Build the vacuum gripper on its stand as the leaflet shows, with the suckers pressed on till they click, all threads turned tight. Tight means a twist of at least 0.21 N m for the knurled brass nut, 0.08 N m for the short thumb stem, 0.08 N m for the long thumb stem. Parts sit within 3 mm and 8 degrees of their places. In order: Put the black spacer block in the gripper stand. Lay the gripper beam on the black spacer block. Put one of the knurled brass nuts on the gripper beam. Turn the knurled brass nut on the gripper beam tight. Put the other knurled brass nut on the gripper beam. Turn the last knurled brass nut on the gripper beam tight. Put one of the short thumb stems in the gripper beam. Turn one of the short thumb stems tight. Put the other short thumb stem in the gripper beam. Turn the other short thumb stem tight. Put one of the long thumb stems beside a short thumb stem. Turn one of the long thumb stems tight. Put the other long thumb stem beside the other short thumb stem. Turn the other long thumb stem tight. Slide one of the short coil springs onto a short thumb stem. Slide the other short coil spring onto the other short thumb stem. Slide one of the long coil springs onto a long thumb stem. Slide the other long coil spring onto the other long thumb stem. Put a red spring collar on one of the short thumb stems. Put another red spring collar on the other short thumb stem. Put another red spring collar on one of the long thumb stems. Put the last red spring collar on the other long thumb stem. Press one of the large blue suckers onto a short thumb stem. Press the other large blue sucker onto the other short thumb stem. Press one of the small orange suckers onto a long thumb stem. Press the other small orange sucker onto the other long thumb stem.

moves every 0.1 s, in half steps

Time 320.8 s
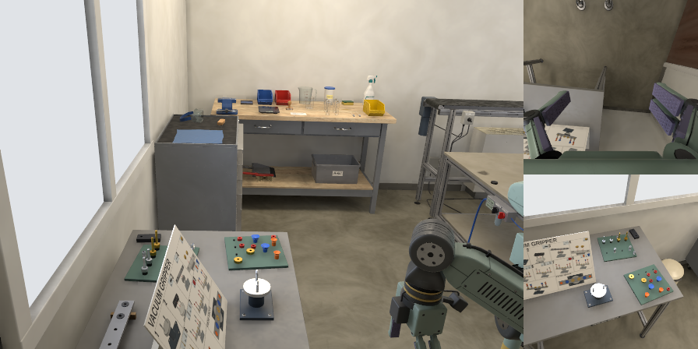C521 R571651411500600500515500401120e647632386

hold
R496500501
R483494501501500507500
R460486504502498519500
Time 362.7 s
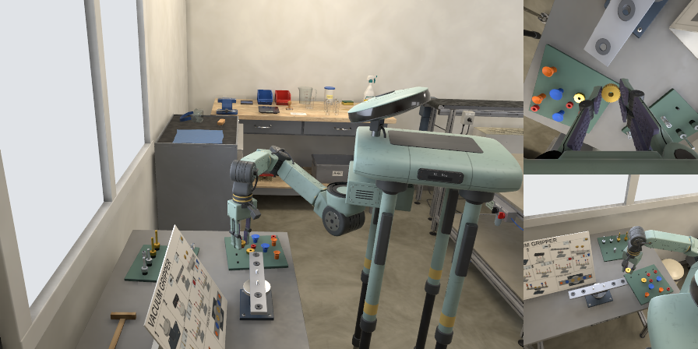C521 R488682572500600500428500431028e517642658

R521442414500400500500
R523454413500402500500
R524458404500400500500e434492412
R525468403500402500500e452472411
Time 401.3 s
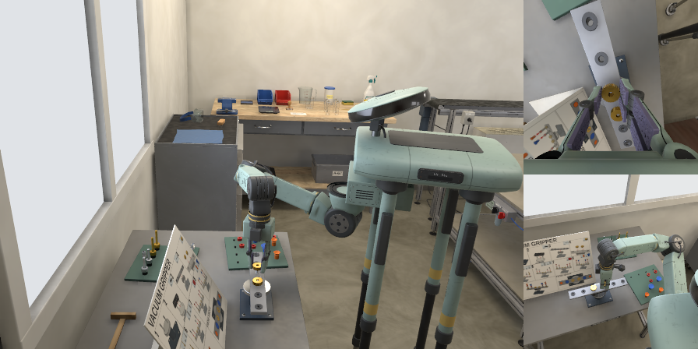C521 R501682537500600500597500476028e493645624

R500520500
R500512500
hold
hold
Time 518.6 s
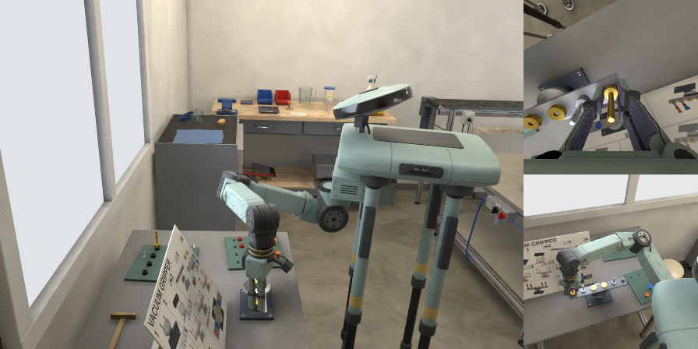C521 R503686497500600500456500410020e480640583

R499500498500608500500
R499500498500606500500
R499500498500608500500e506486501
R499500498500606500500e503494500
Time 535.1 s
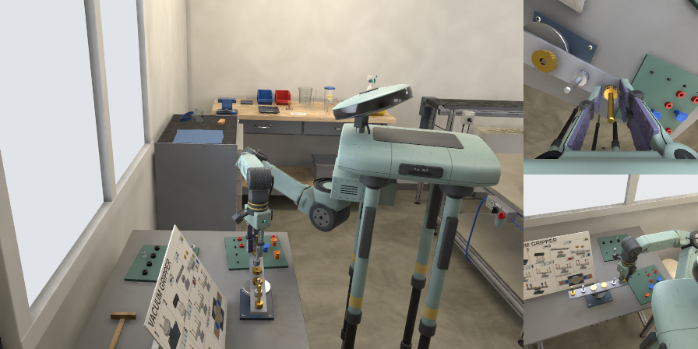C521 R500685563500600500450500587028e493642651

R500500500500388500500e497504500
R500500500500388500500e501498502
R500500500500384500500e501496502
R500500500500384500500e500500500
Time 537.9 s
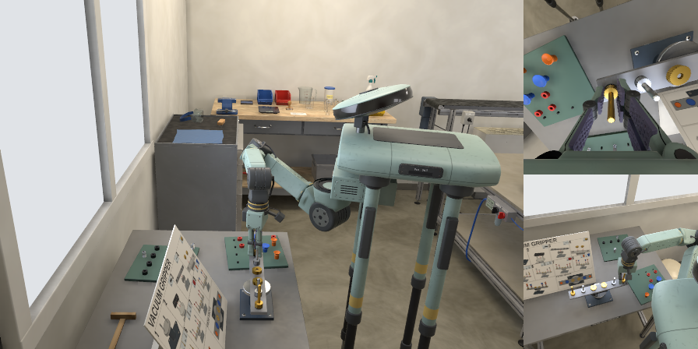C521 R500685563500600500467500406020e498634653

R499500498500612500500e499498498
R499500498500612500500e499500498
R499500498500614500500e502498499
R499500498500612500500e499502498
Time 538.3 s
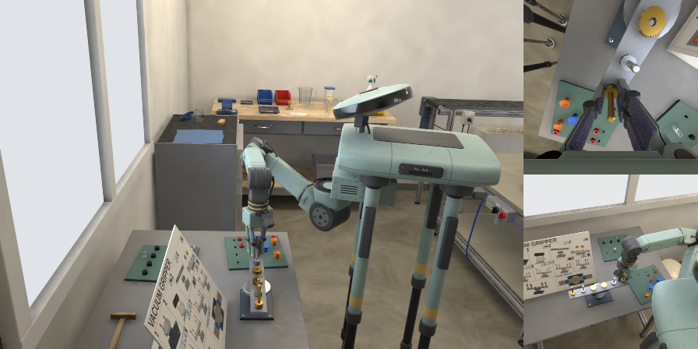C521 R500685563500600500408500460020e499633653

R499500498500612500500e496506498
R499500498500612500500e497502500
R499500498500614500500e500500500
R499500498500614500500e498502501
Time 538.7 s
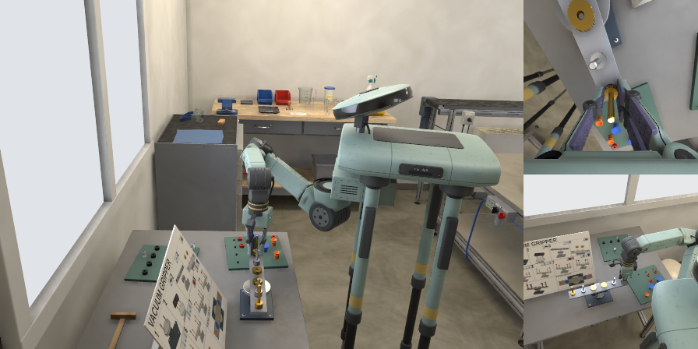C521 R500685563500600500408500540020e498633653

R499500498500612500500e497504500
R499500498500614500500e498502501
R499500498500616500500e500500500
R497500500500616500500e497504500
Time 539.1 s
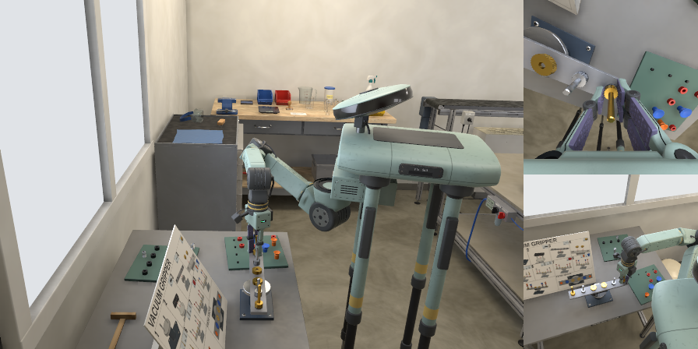C521 R500685563501600500465500594020e498634653

R497500500500614500500e504496502
R498500501501612502500e506492501
R500500500501614502500e500498500
R500500500500614500500e504492502
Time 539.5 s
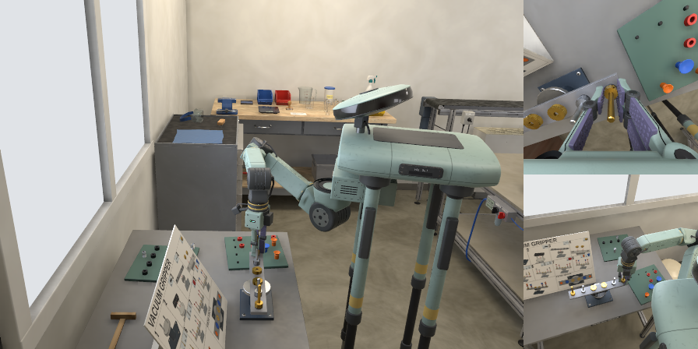C521 R500685563500600500536500593020e499633653

R500500500500606500500e506492501
R500500500500566500500
R500500500500526500500e500500500
hold
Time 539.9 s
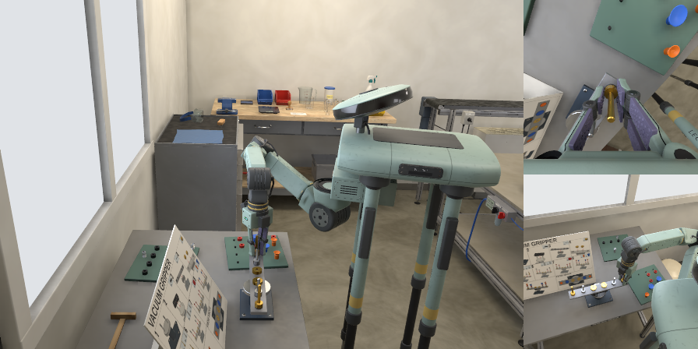C521 R500685563500600500583500556020e500632653

hold
R500500500500492500510
R500500500500480500508
R500500500500444500500
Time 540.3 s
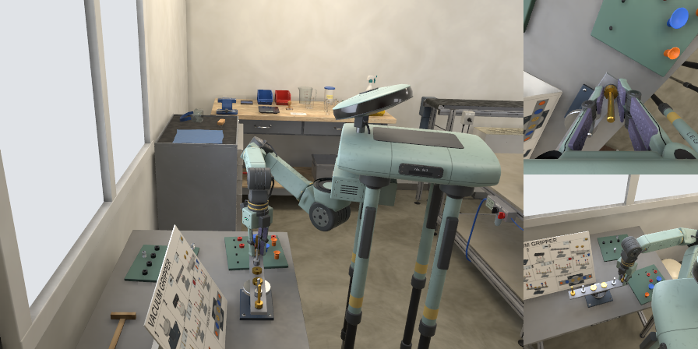C521 R500685563500600500580500561025e499633653

R500500500500408500500e467554491
R500500500500390500500
R500500500500386500500e480534491
R500500500501386502500e499500498
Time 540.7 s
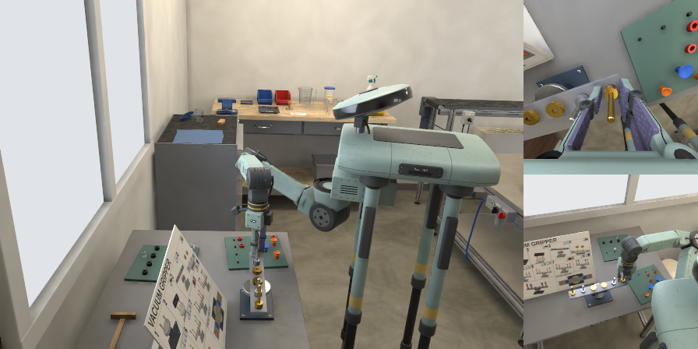C521 R500685563500600499530500595028e493643651

R500500500501386502500e499500498
R500500500500386500500e496506498
R500500500500386500500e501498502
R500500500500384500500e504492502
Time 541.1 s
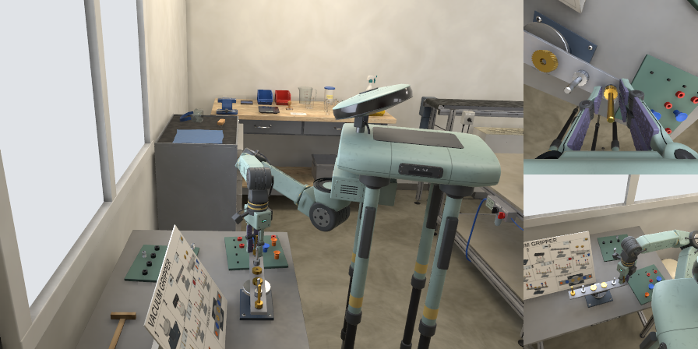C521 R500685563500600500450500587028e493643651

R500500500500388500500e497506500
R500500500500384500500e498504501
R500500500500384500500e501498502
R500500500500386500500e503496500
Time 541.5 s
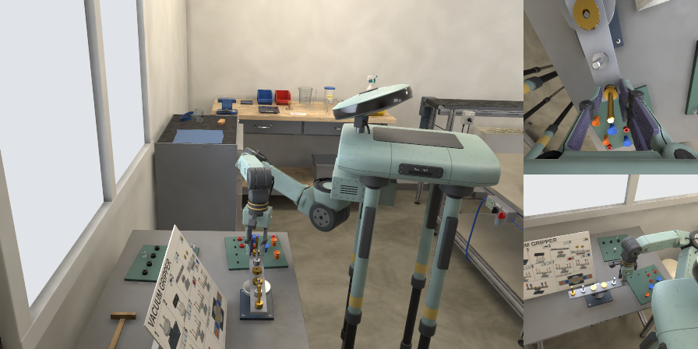C521 R500685563500600500401500513028e493643651

R500500500500386500500e500500500
R500500500500386500500e499502498
R500500500500386500500e497504500
R500500500500386500500e499502498
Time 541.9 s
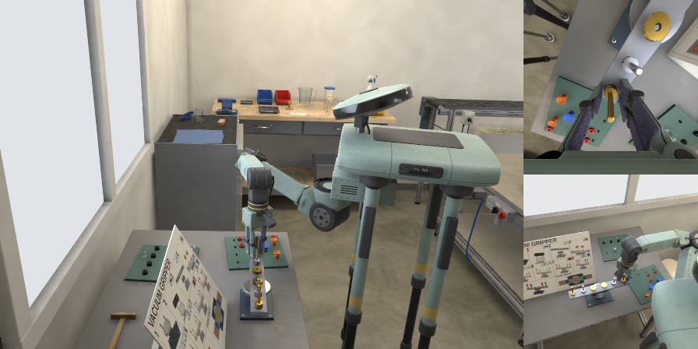C521 R500685563500600500423500436028e493643651

R500500500500388500500e503494500
R500500500500386500500e506490501
R500500500500388500500e498504497
R500500500500384500500e497504500
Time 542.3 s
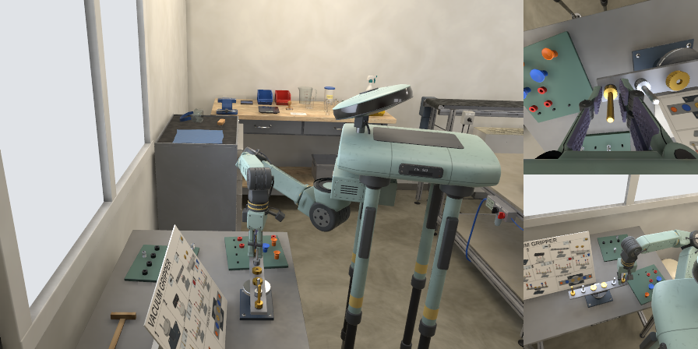C521 R500685563500600500484500401028e493643651

R500500500500388500500e501498502
R500500500500384500500e503496500
R500500500500386500500e500500500
R500500500500386500500e488522494
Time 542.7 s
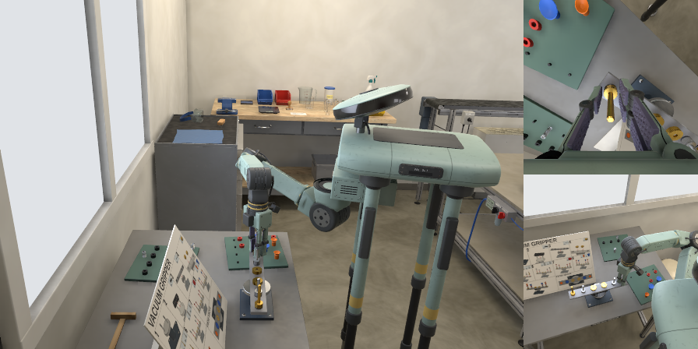C521 R500685563500600500569500428028e493643651

R500500500500394500472e492514496
R500502500500438500500e503496500
R500500500501494502500
R500500500500550500500
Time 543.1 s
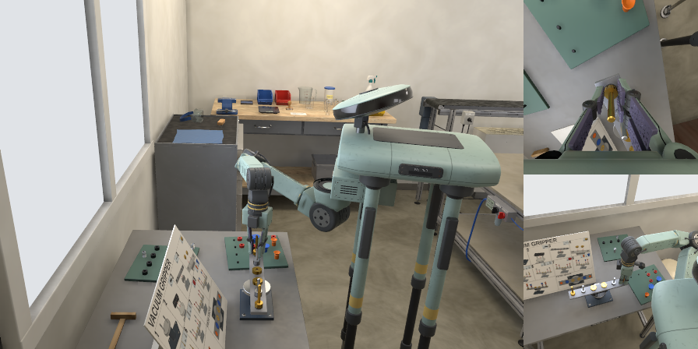C521 R500685563500600500594500465021e493643651

R500500500500590500500
R500500500500612500500
R500500500500614500500e523462507
R500500500500614500500e504494502
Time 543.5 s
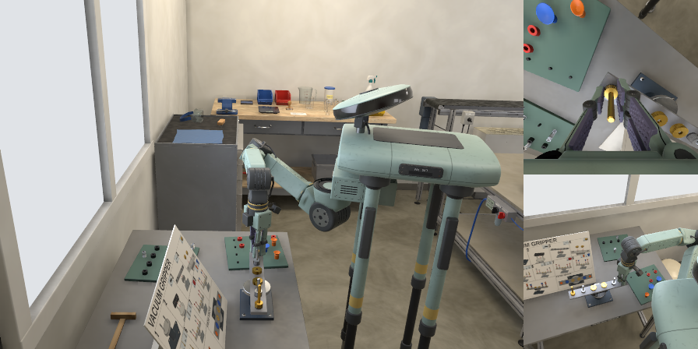C521 R500685563500600500548500412020e498634653

R500500500500614500500e494508499
R502500499500614500500e503494500
R502500499500612500500e504492502
R502500499500614500500e500498500
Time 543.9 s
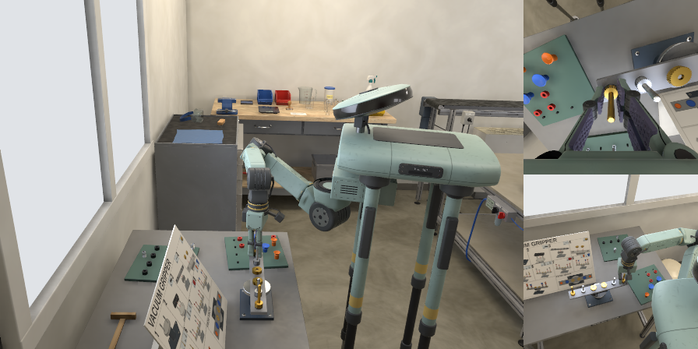C521 R500685563500600500468500405020e498633653

R500500500500614500500e500500500
R499500498500616500500e502498499
R499500498500614500500e499502498
R499500498500614500500e496506498
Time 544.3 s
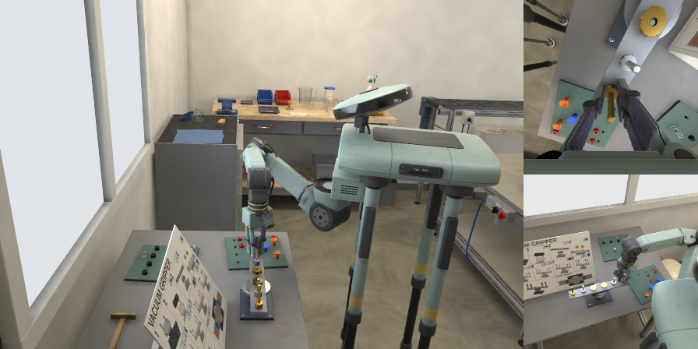C521 R500685563500600500408500460020e498634653

R499500498500612500500e499500498
R499500498500612500500e500500500
R499500498500616500500e497504500
R499500498500614500500e496506498
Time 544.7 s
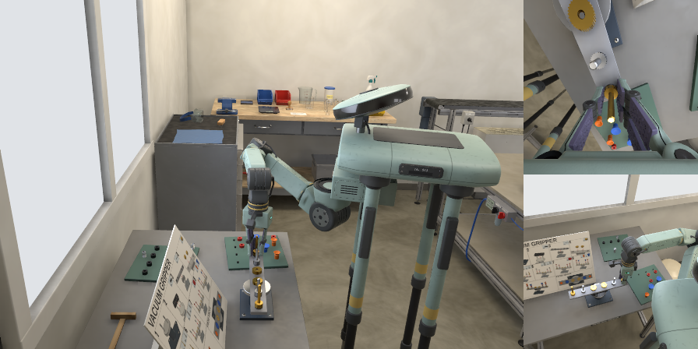C521 R500685563500600500408500538020e498634653

R499500498500614500500e503494500
R499500498500614500500e503494500
R497500500500614500500e500500500
R497500500500616500500e500500500
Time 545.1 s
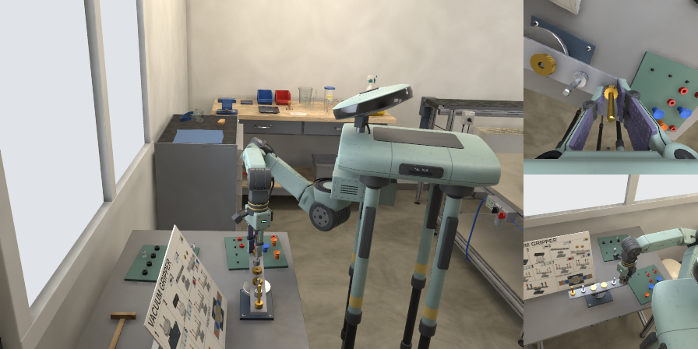C521 R500685563500600500465500594020e498634653

R497500500500616500500e502496499
R497500500500616500500e499502498
R498500501500614500500e497506500
R498500501500616500500e506494501
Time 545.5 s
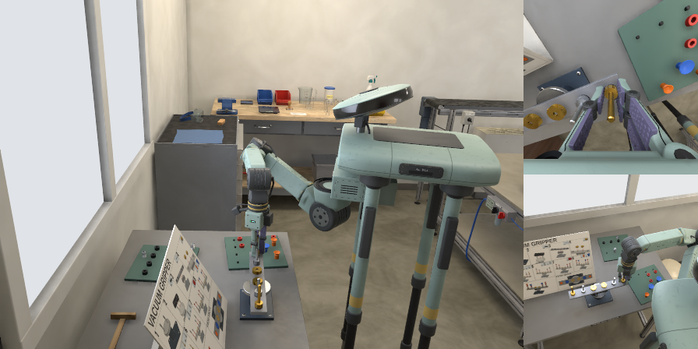C521 R500686563500600500545500589020e498634653

R498500501501608502500
R498500501501568502500
R498500501500528500500
hold
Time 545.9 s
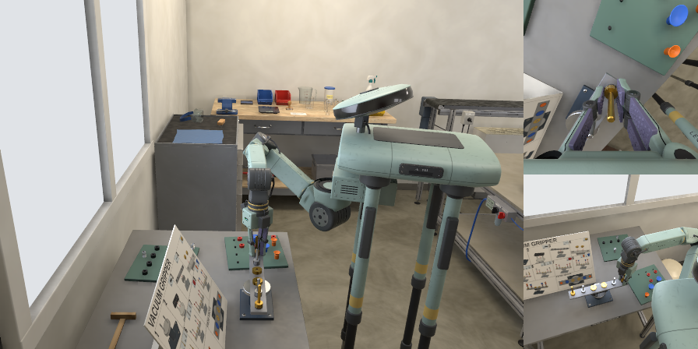C521 R500686563500600500583500556020e502628654

hold
R500500500501492502510e493508498
R500500500501480502508
R500500500500444500500
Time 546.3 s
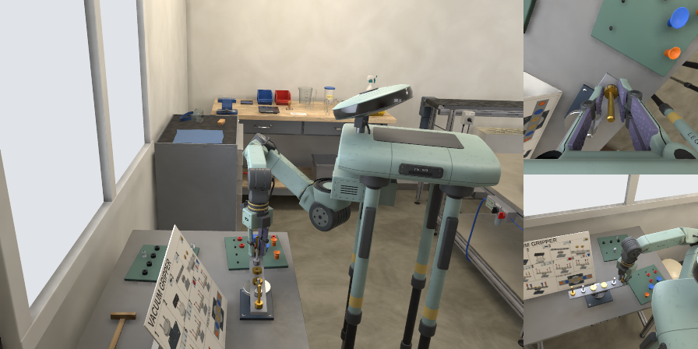C521 R500686563500600500581500558024e501630653

R500498500500410500500
R500500500500392500500e458568490
R500500500500388500500e463562486
R500502500500390500500e481532492
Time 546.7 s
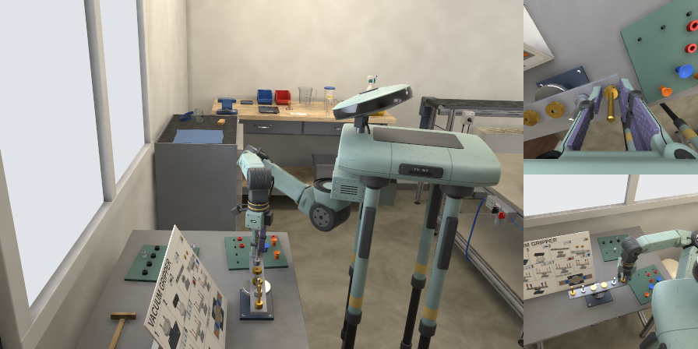C521 R500685563500600499520500598028e494642652

R500500500501390502500e495506497
R500500500501390502500e498500497
R500500500500388500500e500500497
R500500500500388500500e504494502
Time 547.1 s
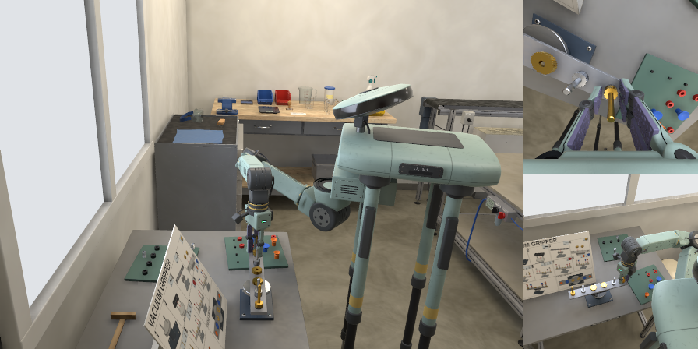C521 R500685563500600500444500583028e493643651

R500500500500388500500e500502500
R500500500500388500500e498504501
R500500500500388500500e501498502
R500500500500388500500e499502498
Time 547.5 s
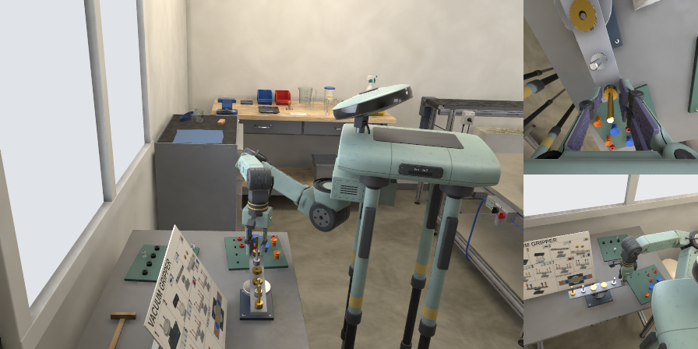C521 R500685563500600500401500517028e493643651

R500500500500388500500e498504497
R500500500500388500500e502496503
R500500500500388500500e504490502
R500500500500390500500e499502498
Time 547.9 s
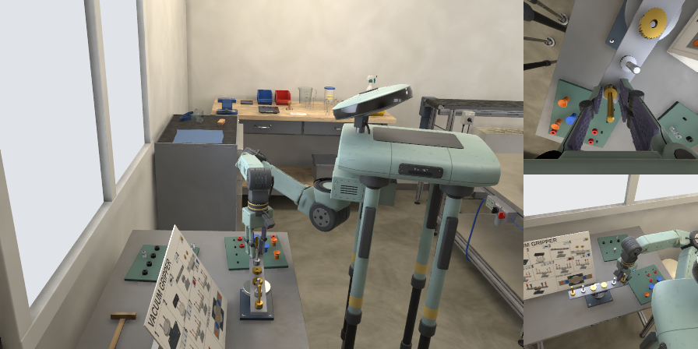C521 R500685563500600500419500441028e493643651

R500500500500388500500e499502498
R500500500500388500500e501498502
R500500500500398500472e499500498
R500500500500438500500
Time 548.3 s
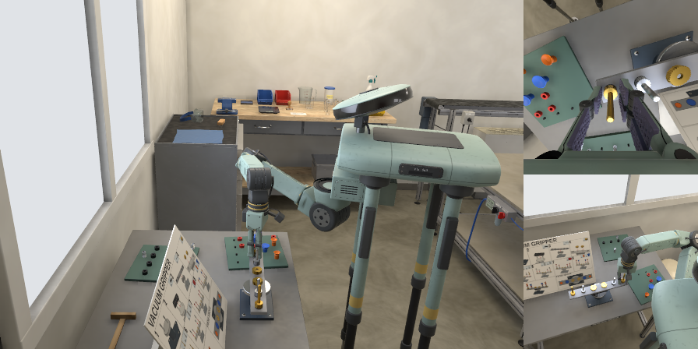C521 R500685563500600500485500401027e493643651

R500500500500492500500
R500500500500550500500
R500500500500590500500
R500500500500606500500
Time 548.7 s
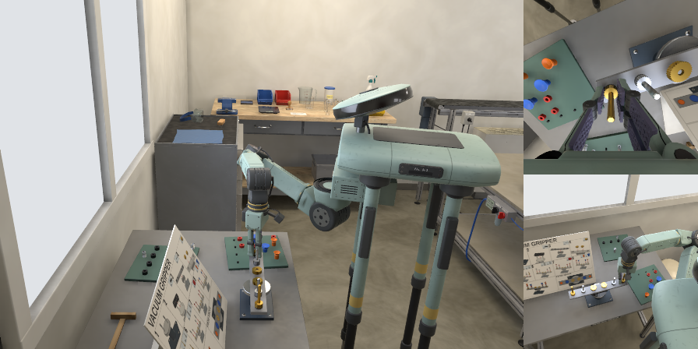C521 R500685563500600500471500404020e496638652

R499500498500612500500e522464505
R499500498500612500500e503496500
R499500498500612500500e494508499
R499500498501612502500e497502500
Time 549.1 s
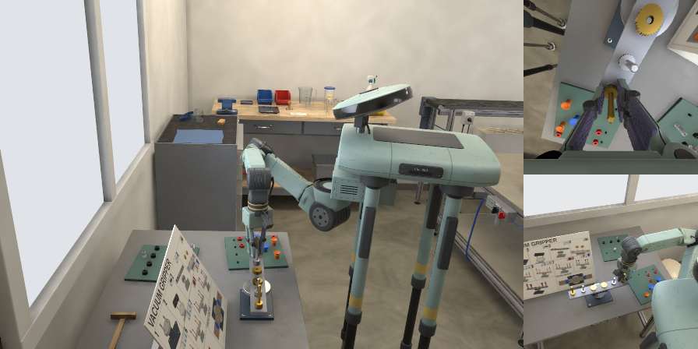C521 R500685563501600500407500464020e498634653

R499500498501612502500e499500498
R499500498500614500500e502498499
R499500498500614500500e503494500
R499500498500610500500e501496502
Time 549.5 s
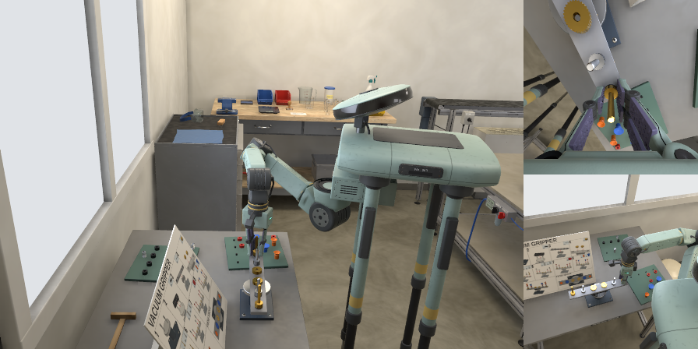C521 R500686563500600500410500543020e499633653

R499500498500612500500e496506501
R499500498500612500500e494508499
R500500500500610500500e497506500
R500500500500612500500e500500500
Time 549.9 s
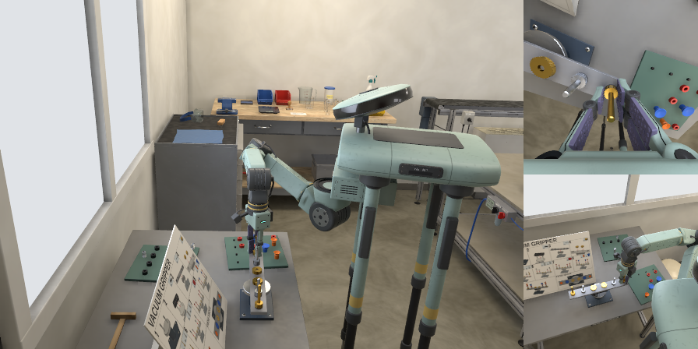C521 R500686563500600500459500591020e498634653

R500500500500604500500e506492501
R500500500500570500500e504492499
R498500501500530500500
hold
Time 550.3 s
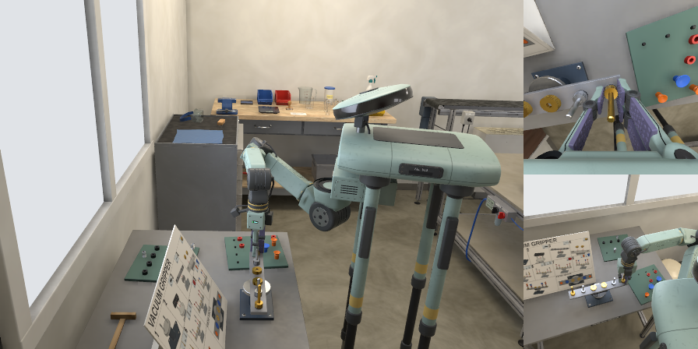C521 R500686563500600500517500598020e499633653

R500500500
hold
hold
R500500500500516500500e499502498
R500500500500530500500e490516497
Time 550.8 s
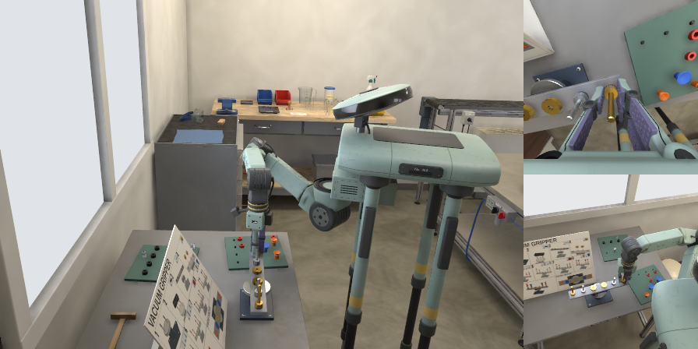C521 R500686563500600500525500597020e499633653

R500500500500524500500
Re493510498
hold
hold
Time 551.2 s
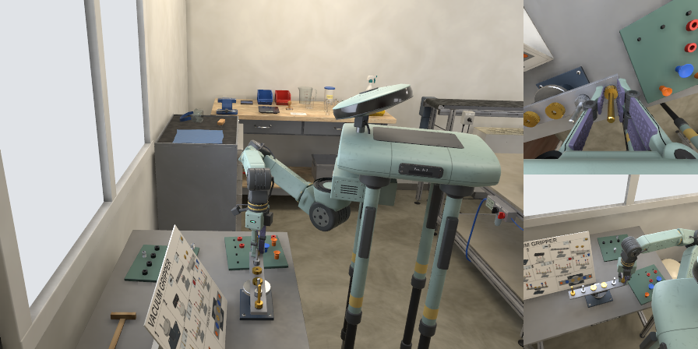C521 R500686563500600500531500595020e497636653

hold
R500500500500502500510
R500500500500502500509
hold
hold
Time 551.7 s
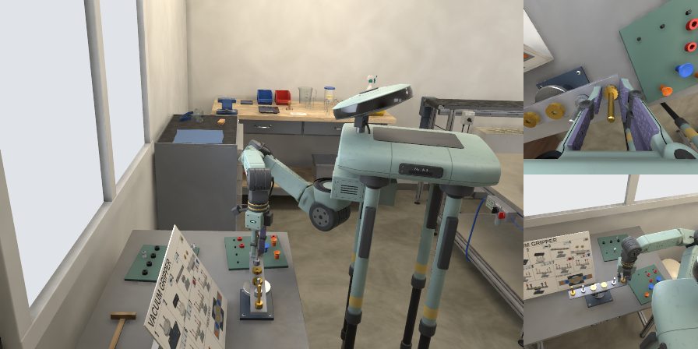C521 R500686563500600500532500595029e497636653

hold
hold
R500488500
R500472500
R500448500
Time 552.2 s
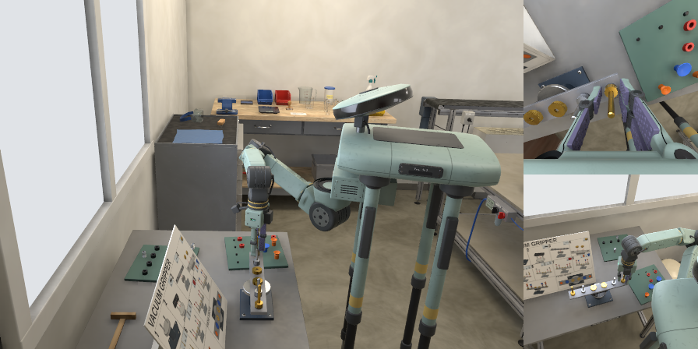C521 R500683563500600500532500595029e497635653

R500430500500500500495
R498426501
R495436504e507482492
R481454515
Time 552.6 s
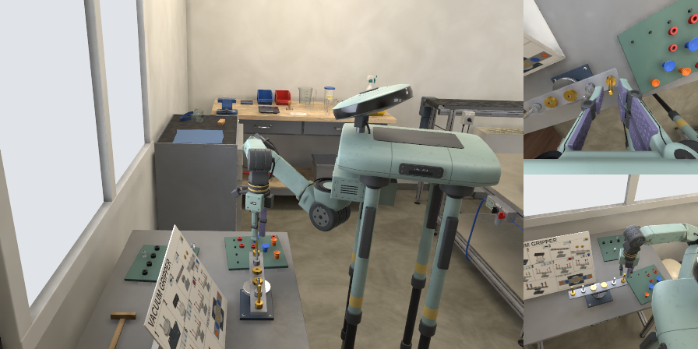C521 R500669564500600500532500595024e500629652

R463474527
R438496544
R421516558
R408534568e523530545
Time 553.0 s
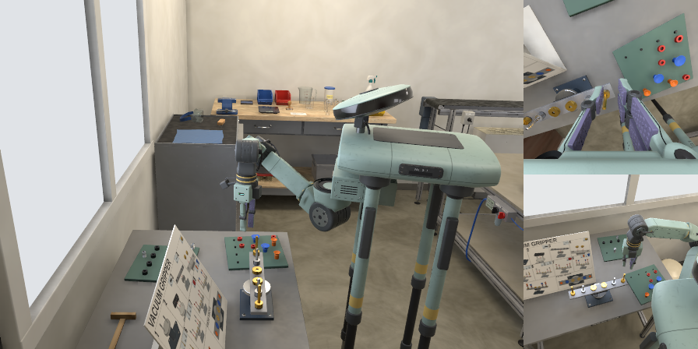C521 R491666570500600499532500595024e501634657

R404546572e528526544
R404552572e523530538
R404558572e525518531
R405560571e521514527
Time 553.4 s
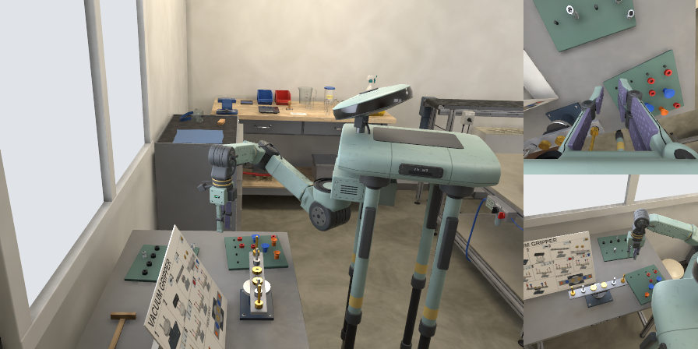C521 R471676584501600499532500595024e506639665

R408562571
R412564566
R418564561
R433556548
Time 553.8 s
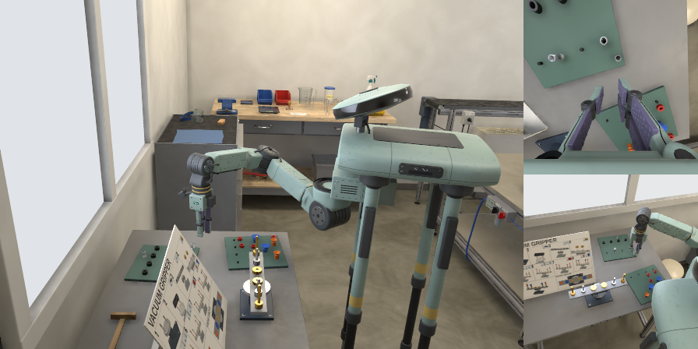C521 R450690600501600499532500595024e507646668

R449548538
R466534525
R480524513
R493512503
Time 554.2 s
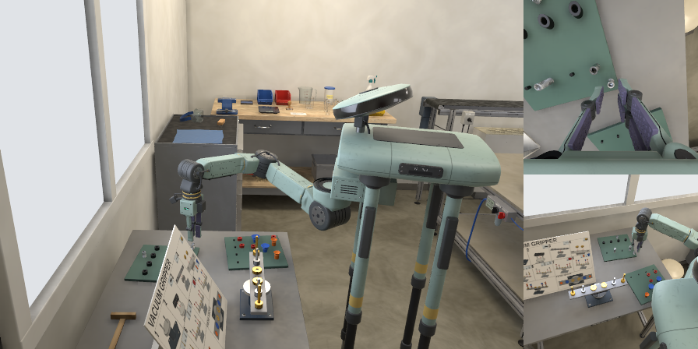C521 R442698606501600499532500595024e506650668

hold
hold
hold
hold
R500510500
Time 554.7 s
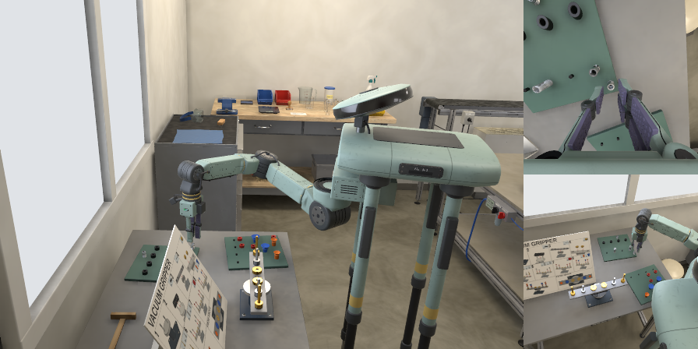C521 R442698606500600500532500595024e506650669

R500522500
R500534500
R500534500
R500530500
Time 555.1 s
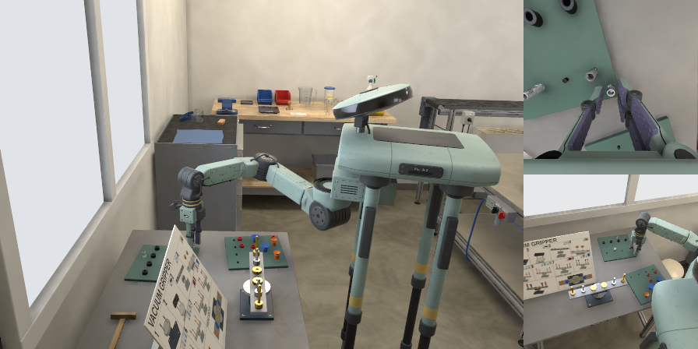C521 R442704606500600500532500595024e506653669

R500518500
R500508500
hold
hold
R500500500500500500476
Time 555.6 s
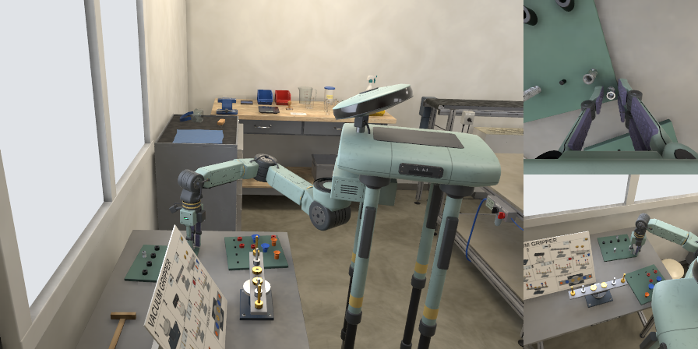C521 R442707606500600500532500595024e506654669

hold
hold
hold
hold
